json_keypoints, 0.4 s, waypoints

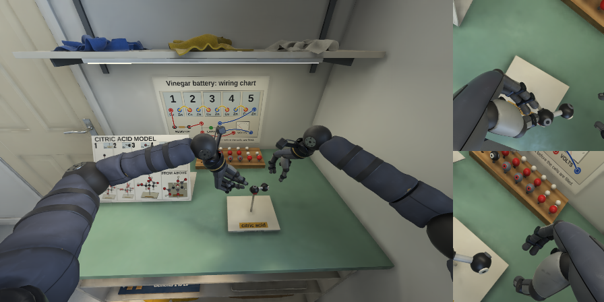R 615 -64 161, -21 5 -98, 86 49 -16, 42, tips 15 18 124, 24 75 125, 7 75 125, -10 40 66, -22 40 59. L 518 59 177, 10 -84 -53, -28 -53 80, 4, tips 15 -37 124, 24 -57 126, 6 -56 125, -10 -40 66, -21 -39 60. Base. Head 14 35. Camera 135 22 588, 79 20 -58, 25 -97 0
{"right": {"points": [640.3, -70.7, 278.1, 588.4, -79.6, 165.8, 642.1, -49.2, 155.9], "thumb": [15.1, 17.9, 123.8], "index": [23.8, 75.4, 125.3], "middle": [6.7, 75.4, 125.1], "ring": [-9.7, 40.4, 65.9], "little": [-21.7, 39.5, 58.9]}, "left": {"points": [506.3, 160.3, 240.8, 514.8, 52.7, 187.0, 521.5, 65.6, 167.8], "thumb": [15.2, -37.3, 124.2], "index": [23.8, -56.8, 125.6], "middle": [5.8, -55.9, 125.4], "ring": [-10.0, -40.2, 66.3], "little": [-21.1, -39.4, 59.6]}, "base": [0.0, 0.0, 0.000], "head": [0.251, 0.613]}

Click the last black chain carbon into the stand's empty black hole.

{"right": {"points": [704.5, -115.2, 236.0, 686.4, -163.9, 123.4, 735.1, -125.1, 116.2], "thumb": [15.2, 17.6, 123.8], "index": [23.8, 75.1, 125.2], "middle": [6.7, 75.5, 125.0], "ring": [-9.8, 39.9, 66.0], "little": [-21.2, 39.5, 59.4]}, "left": {"points": [506.0, 158.6, 239.5, 514.6, 51.0, 185.6, 521.2, 63.8, 166.5], "thumb": [15.1, -38.0, 124.3], "index": [23.8, -56.7, 125.6], "middle": [6.2, -55.3, 125.3], "ring": [-10.0, -40.3, 66.2], "little": [-20.8, -39.5, 59.7]}, "head": [0.250, 0.613]}
